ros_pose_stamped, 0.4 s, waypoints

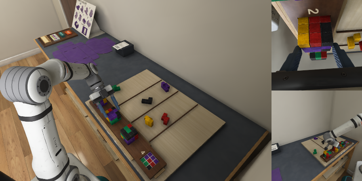R 401 55 94, -16 -70 -70, 98 -22 0, 62. Camera 88 -397 725, 54 49 -69, 62 -78 -6
pose: {position: {x: 0.4014, y: 0.0549, z: 0.0938}, orientation: {x: 0.719, y: 0.576, z: -0.305, w: 0.241}}
gripper: {position: 0.0619}

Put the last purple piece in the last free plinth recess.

pose: {position: {x: 0.4055, y: 0.0690, z: 0.1167}, orientation: {x: 0.720, y: 0.575, z: -0.305, w: 0.241}}
